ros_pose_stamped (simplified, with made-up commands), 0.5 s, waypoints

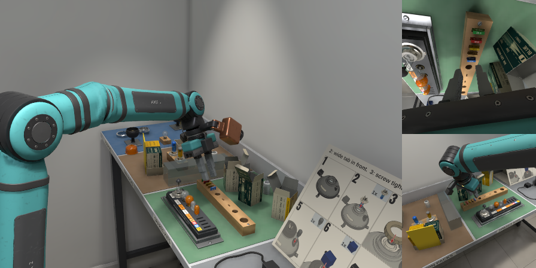R 591 343 80, 23 -35 -91, 84 54 0, 25. Camera 287 -698 636, 24 90 -36, 97 -25 2
pose: {position: {x: 0.5905, y: 0.3427, z: 0.0804}, orientation: {x: 0.470, y: 0.856, z: -0.102, w: 0.190}}
gripper: {position: 0.0255}

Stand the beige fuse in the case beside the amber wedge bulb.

pose: {position: {x: 0.5996, y: 0.3536, z: 0.0558}, orientation: {x: 0.619, y: 0.754, z: -0.139, w: 0.167}}
